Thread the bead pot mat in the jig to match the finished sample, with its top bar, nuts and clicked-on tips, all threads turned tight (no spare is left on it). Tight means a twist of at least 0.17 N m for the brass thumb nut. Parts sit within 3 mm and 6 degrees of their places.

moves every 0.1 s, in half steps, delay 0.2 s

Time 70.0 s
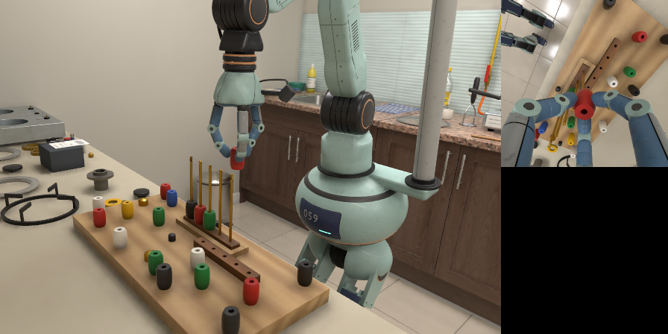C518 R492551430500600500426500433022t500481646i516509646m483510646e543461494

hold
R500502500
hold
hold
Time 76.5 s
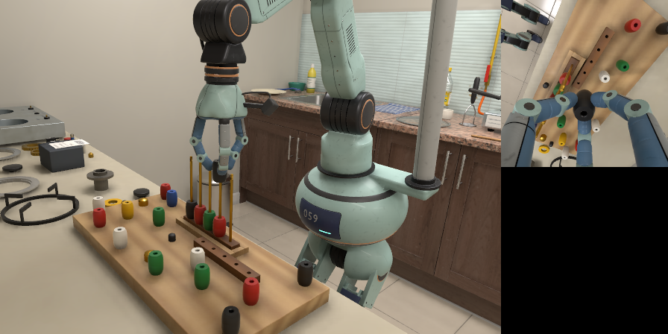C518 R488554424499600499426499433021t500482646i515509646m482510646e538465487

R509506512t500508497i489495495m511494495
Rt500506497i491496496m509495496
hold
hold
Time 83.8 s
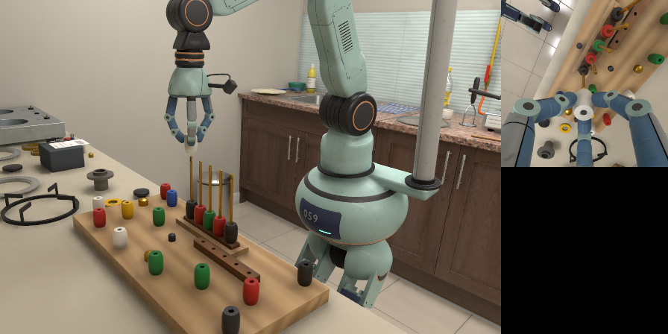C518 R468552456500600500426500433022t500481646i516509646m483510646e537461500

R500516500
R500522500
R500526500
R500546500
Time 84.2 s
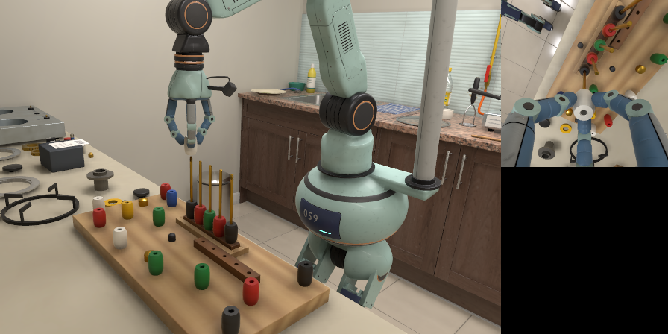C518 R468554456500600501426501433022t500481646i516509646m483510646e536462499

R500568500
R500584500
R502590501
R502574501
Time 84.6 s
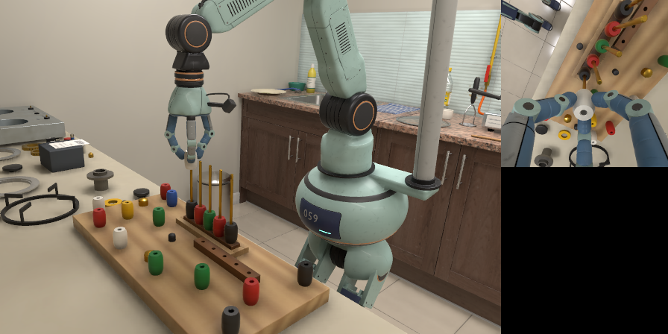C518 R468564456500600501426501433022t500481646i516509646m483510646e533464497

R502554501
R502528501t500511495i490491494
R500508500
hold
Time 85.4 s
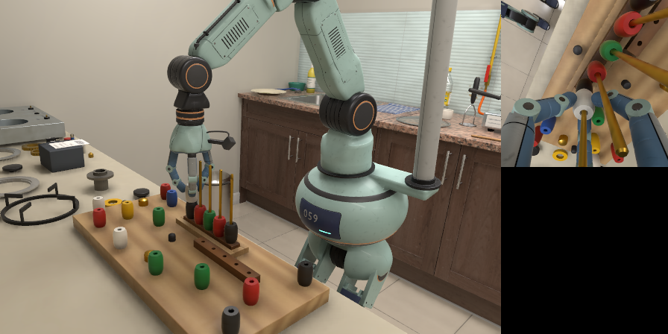C518 R468582456500600501426501433022t500481646i516509646m483510646e527468493

R499436502t500497500i503502500m497502500
R496414499t500495500i504502500m496502500
R488408499500502500500t500492500i508504500m493504500
R460422497500510500500t500494500i506503500m495503500
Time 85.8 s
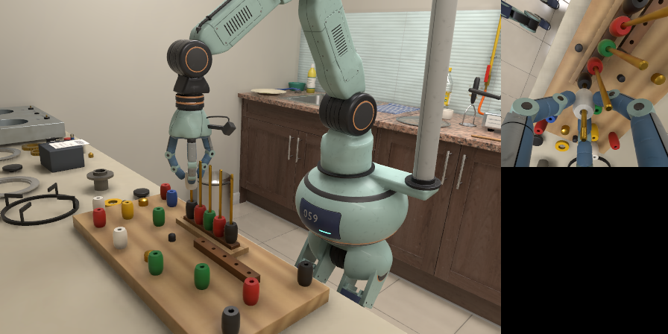C518 R468571456500600501426500433027t500478646i518511646m481511646e530466495

R431448496498518499500
R418490494498522499500
R425528494500522500500
R451566499500514500500
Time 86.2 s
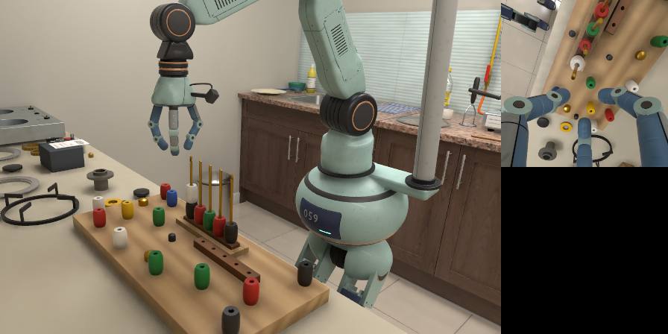C518 R457557455500600500420500440040t500471646i524514646m476514646e530465496

R480592500
R496604502
R500600500
R500584500
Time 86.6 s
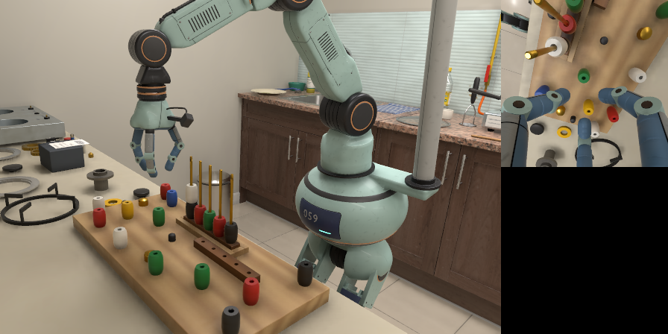C518 R449572455501600500415501447041t500471646i525514646m476514646e518473492

R502562501
R502534501
hold
hold
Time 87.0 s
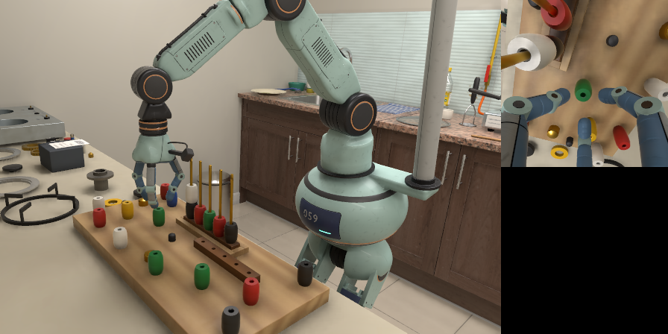C518 R449589455500600500415500447041t500471646i525514646m476514646e513479489

hold
R502518501t500505500i496498500m503498500
R502536501
R500534500
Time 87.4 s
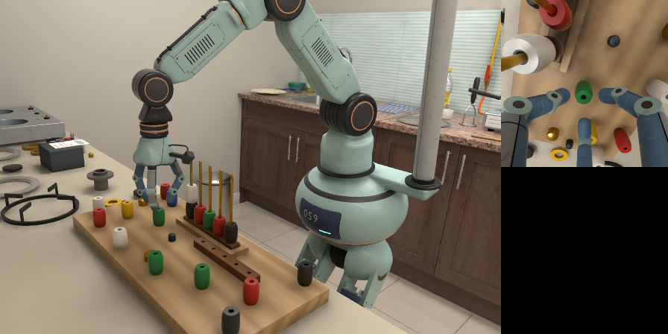C518 R449589455500600500415500447041t500471646i525514646m476514646e512479489

R502524501t500505500i496498500m503498500
R502512501i496498500
R500504500t500504500m503498500
Rt500505500i496498500m503498500
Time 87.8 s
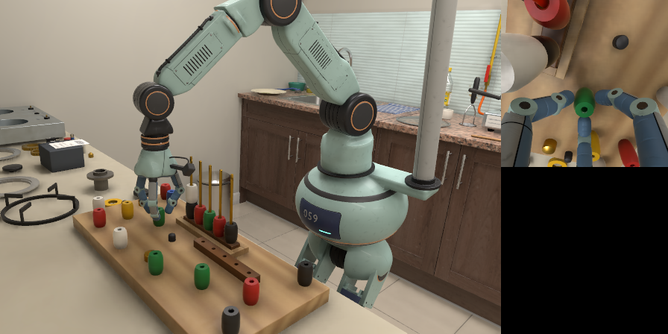C518 R449596455500600500415500447030t500478646i520511646m479512646e510482487

Ri496498500m503498501
Rt500501500i500499500m499500501
R500498500t500504498i495496497m505497498
R500484500t500508496i490493494m510494494
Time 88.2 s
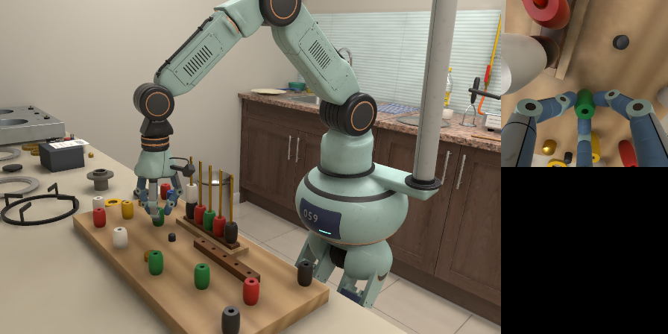C518 R449596455500600500415500447025t500481647i517511647m481511647e510482487

R500464500t500511495i486492493m514492493
R500438500
R503418500m512494494
R504406498
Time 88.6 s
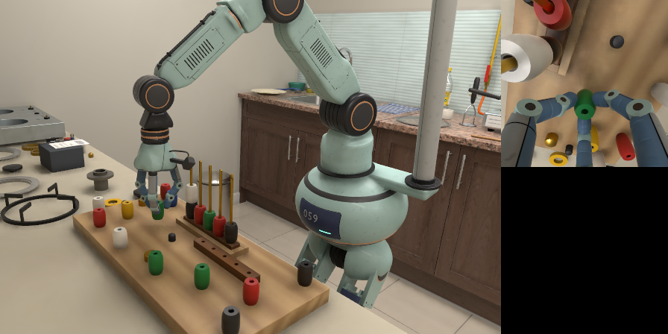C518 R449591455500600500415500447022t500482646i517510646m482510646e511480488

R508402496
R514402495
R521406495
R534412491500492500500
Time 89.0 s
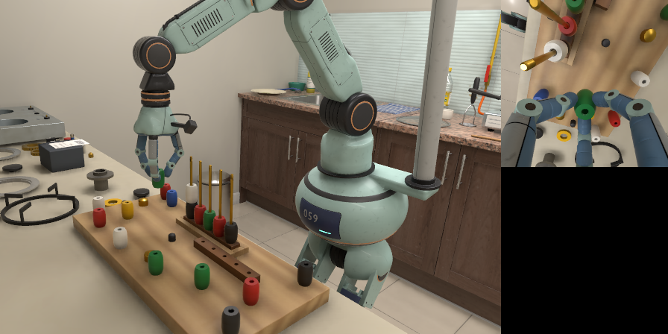C518 R450570455499600500415499447022t500482646i517510646m483510646e519473492

R550424487500484500500
R572452484501480498500
R581484481501478498500
R572500484501484498500
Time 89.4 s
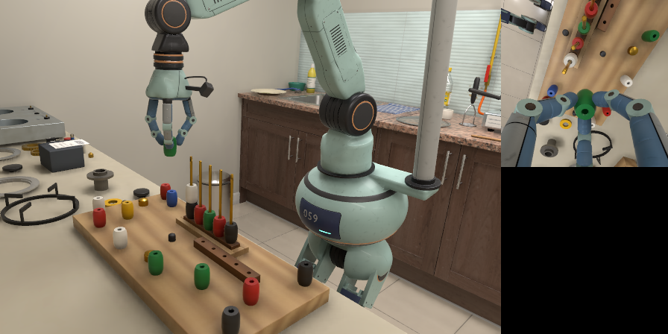C518 R459552453499600500420499441022t500482646i517510646m483510646e529466496

R551506488
R526506495500498497500
hold
hold
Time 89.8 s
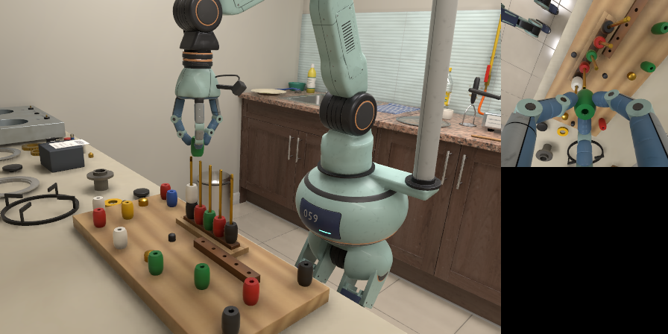C518 R474552450499600500425500433022t500482646i517510646m483510646e538461498

R499500502500500500500
R500502500
R500508500501500496500
R498514499500500493500
R498520499501500496500
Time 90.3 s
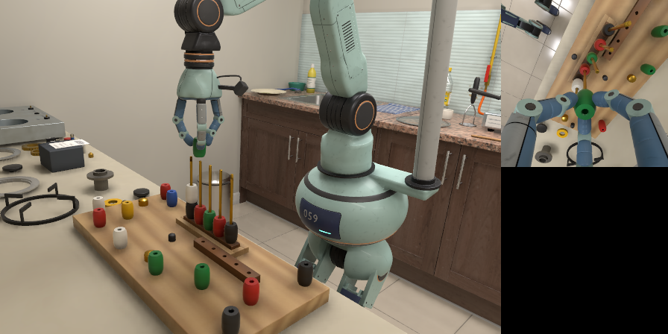C518 R474552450500600500426500433022t500482646i517510646m483510646e539461499

R500524500
R502538501
R500554500
R500566500
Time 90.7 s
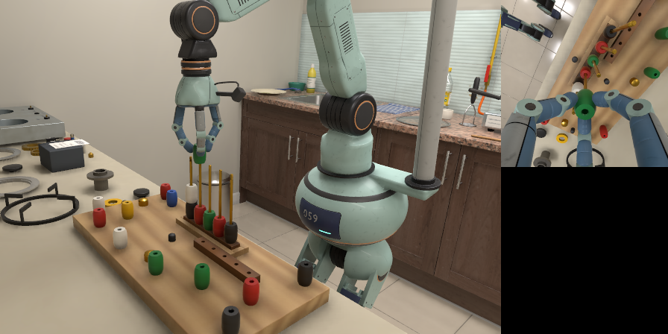C518 R474557450503600501426503433022t500482646i517510646m483510646e536462497

R500568500
R500560500
R502542501
R500520500
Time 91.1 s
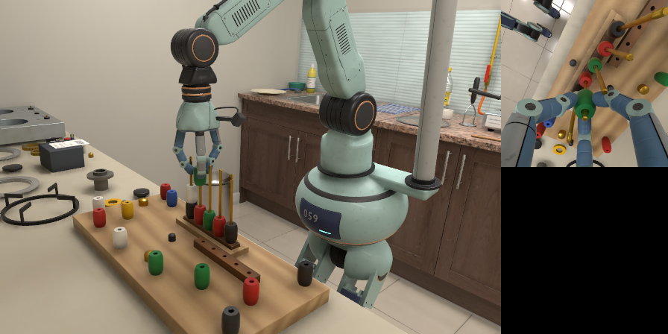C518 R474570450503600501426503433022t500482646i517510646m483510646e532465494

R500506500
hold
hold
R500496500t500508496i490494495m509495496
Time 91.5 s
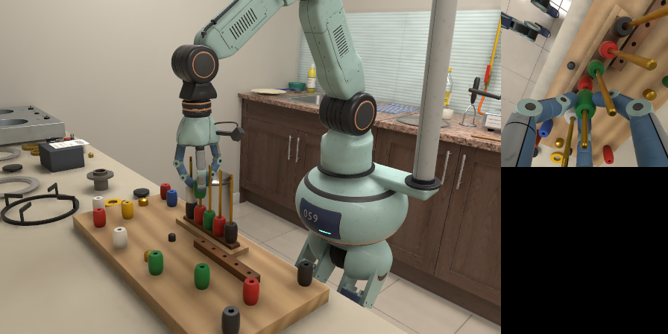C518 R474576450503600501426503433022t500482646i517510646m483510646e530466492

R500490500t500503499i497498499m503498499
R500466500t500499500i501501500m499501500
R500440500t500497500i503502500m497502500
R497418500t500495500i504502500m496502500
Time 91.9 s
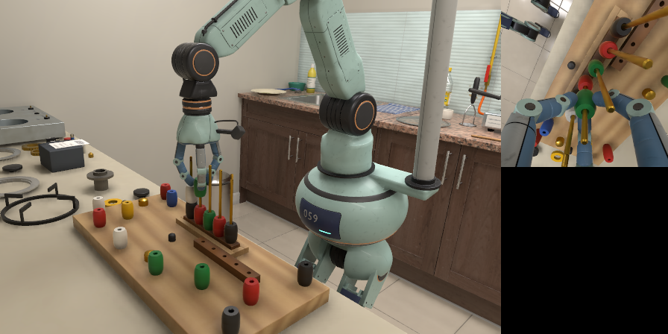C518 R474574450503600501426503433023t500482647i517510646m482510646e530466493

R490410500t500490500i507504500m492504500
R464436501t500492500i505503500m496502500
R434474501500500500500t500496500
R417512501m500500501
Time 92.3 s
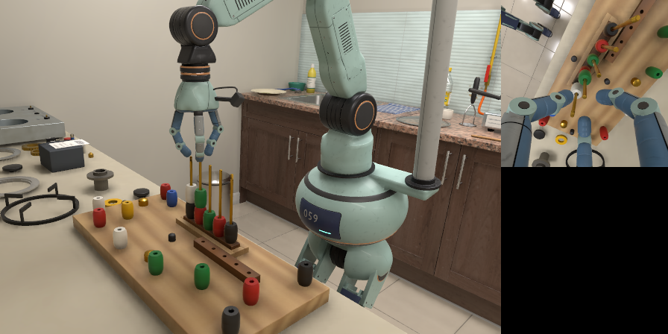C518 R472556450503600500426502433037t500474647i523513646m477513646e535463496

R414542501500500503500
R413554503
R413556503
R414556501
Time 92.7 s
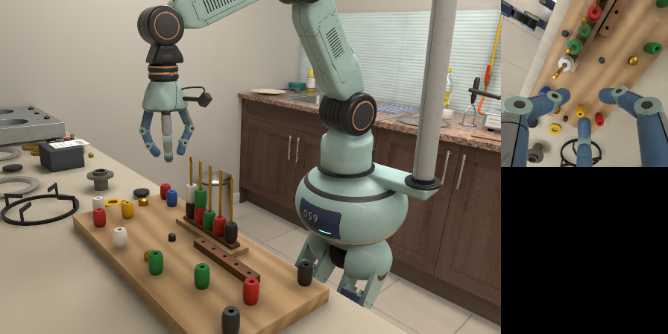C518 R455560450502600501426502433041t500472647i525514646m475514647e525469493

R416558503
R416558503499500504500
R416556503
R419556502
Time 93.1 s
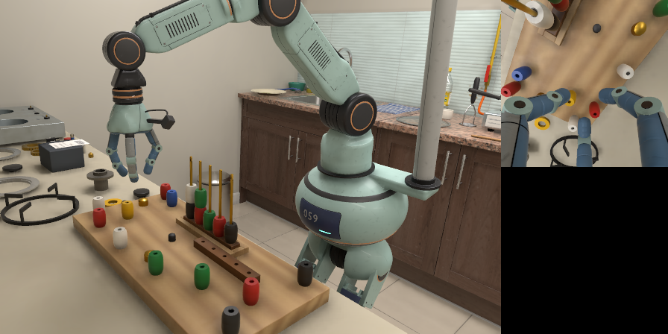C518 R436572450502600501426502433040t500472647i525514646m476514647e510482488

R420558503499500504500
R442554502
R467544501
R484526501
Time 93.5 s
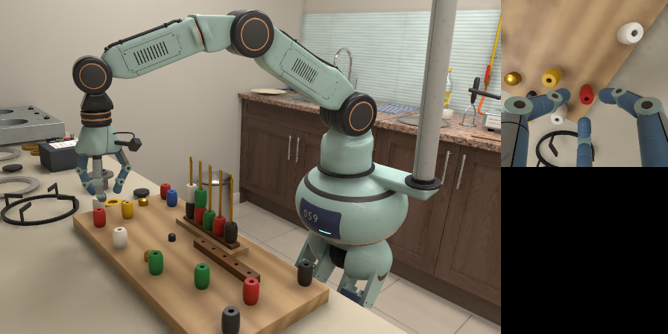C518 R419584450501600501426501433040t500472647i525514646m476514647e496499486

hold
R500502500
hold
R500504500t500505500i496498500m505497500
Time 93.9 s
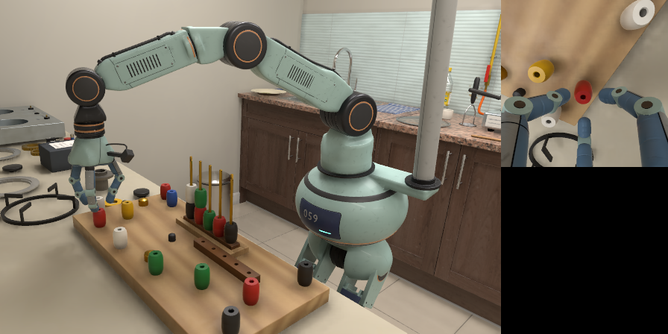C518 R416589451500600500426500433040t500472647i525514646m476514647e492505485

R502518501
R503534502t500505500i496498500m505497500
R503532500t500505500i496497500m505497500
R500524500t500505500i496498500m505497500
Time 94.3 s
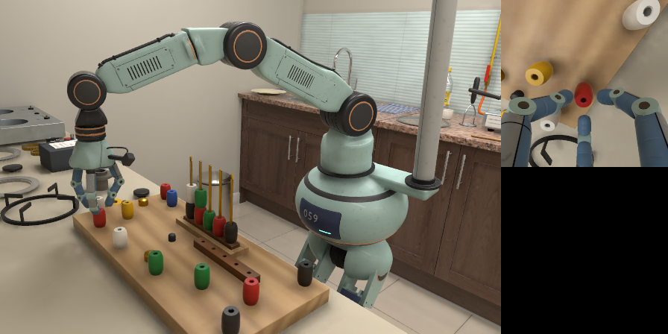C518 R416592451500600500426500433032t500476647i522513646m479512647e492505485

R500514500t500505500i496498500m505497500
Rt500500499i496498500m501500499
Rt500504498i496497498m506497497
R502498501t500508496i491494495m511494494
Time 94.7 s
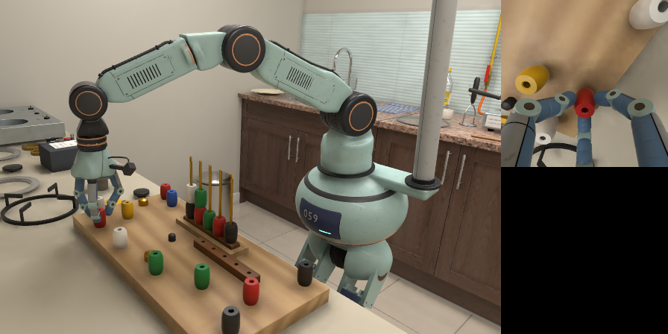C518 R416596451500600500426500433024t500480647i518511647m483510648e491507485

R504482501t500510496i489493494m513492494
R511460498t500508497i492495496m509494496
R540444493i492495496
R570438490t500508497m509494495
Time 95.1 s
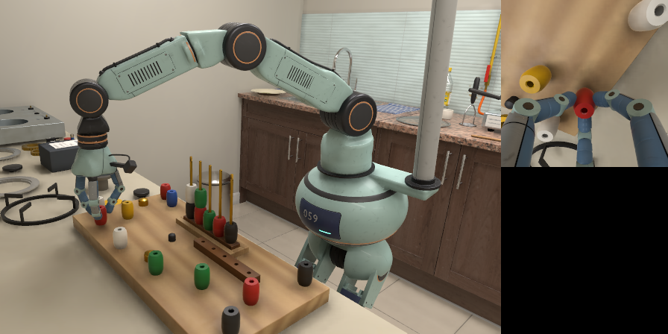C518 R417593451500600500426500433022t500480646i517510646m485509646e492506485

R587434487t500509497i491494496m510493495
R590438487t500510496i490493495m511492494
R590438487t500511495i488492494m512491493
R590438487
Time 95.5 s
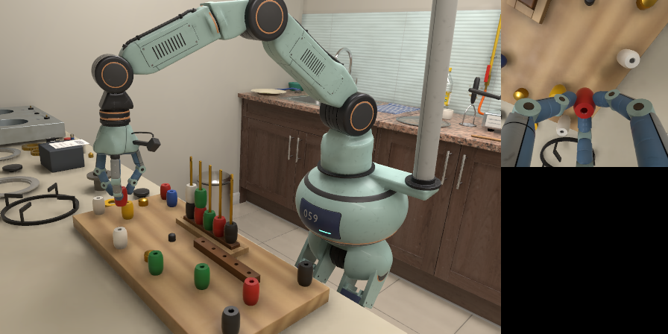C518 R432580449499600500426499433022t500480647i517510646m485509646e503490486

R591438488
R592438486
R592438486
R592438486
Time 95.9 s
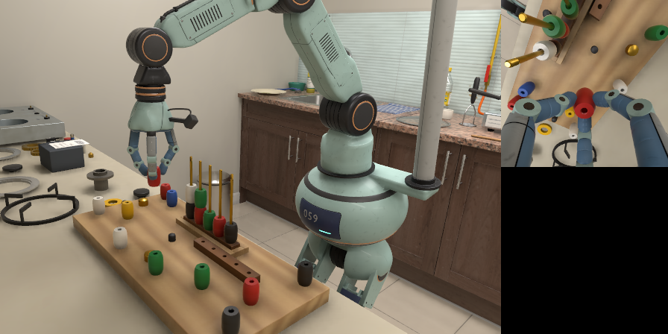C518 R452567446499600500426499433022t500481646i517510646m485509646e518474489

R591440488
R590444487
R568472488
R543500492
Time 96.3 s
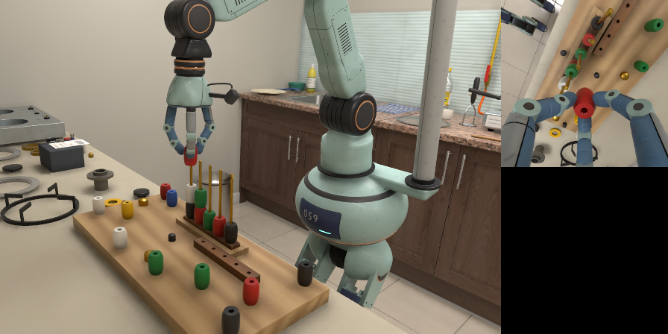C518 R472554444499600500426499433022t500481646i517510646m485509646e534464494

R518508496
hold
hold
hold
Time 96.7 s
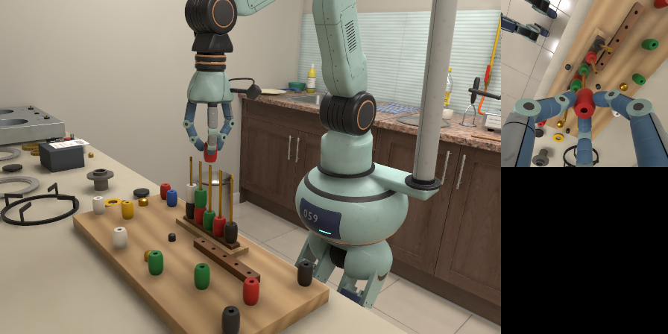C518 R480553442499600500426500433022t500481646i517510646m485509646e540461497

R500502500500494497500
R499504502501488498500
R499504502501486498500t500511495i489491493m511490493
R500504500502488497500
R498504499502488497500
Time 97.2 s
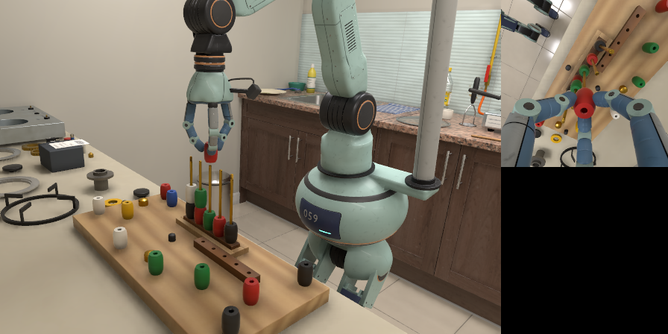C518 R480553443500600500429501430022t500481646i517510646m485509646e540461497

R497502500501490498500
R499502502500494500500
R500504500
R500512500
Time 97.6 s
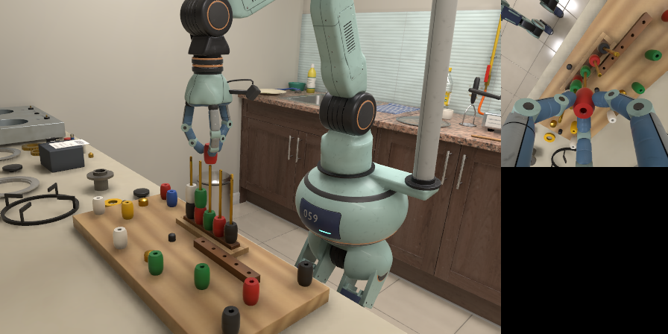C518 R480554443502600502435503424022t500480646i517509645m484508646e539462496

R500524500
R500542500
R500558500i490492495m511491494
R500570500
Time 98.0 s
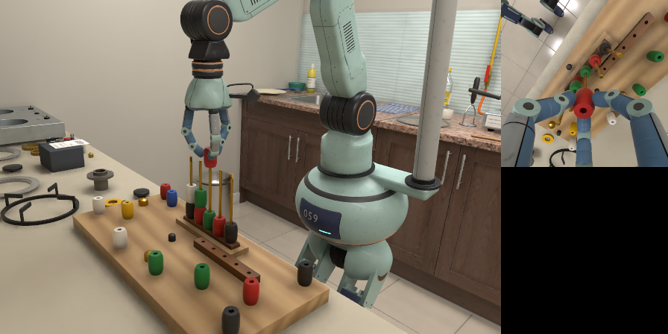C518 R480557443502600502436503423022t500480646i517509645m484508646e538462495

R502574501
R502562501
R502544501
R500524500
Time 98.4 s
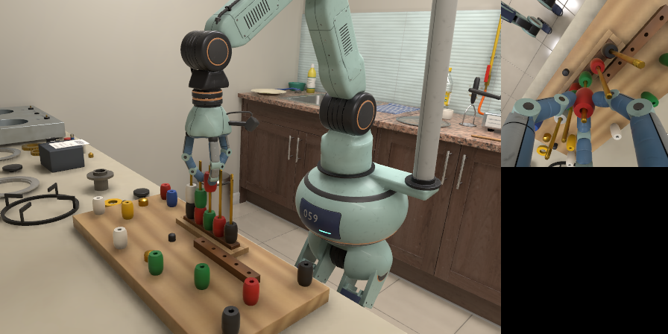C518 R480571443502600502436503423022t500480646i517509646m484508646e534465491

R500508500
R500500500
hold
Rt500509496i493493496m508493496
